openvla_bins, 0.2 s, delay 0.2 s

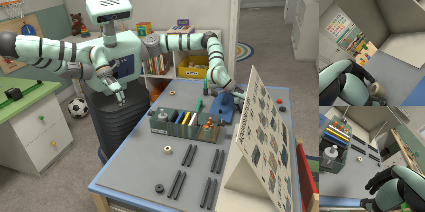R -159 -14 904, 12 84 52, 54 39 -75, 17, tips 12 24 105, 20 54 105, 5 55 106. L 377 23 982, 31 86 40, -81 3 58, 21, tips 13 -16 104, 13 -63 105, 5 -36 62. Base. Camera 1364, -11 -84 -52

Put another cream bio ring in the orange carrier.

128 128 128 128 128 128 55 128 128 128 128 128 128 128 128 128 128 128 128 128 128 128 43 128 126 128 128 130 128 128 128 128 128 128 128
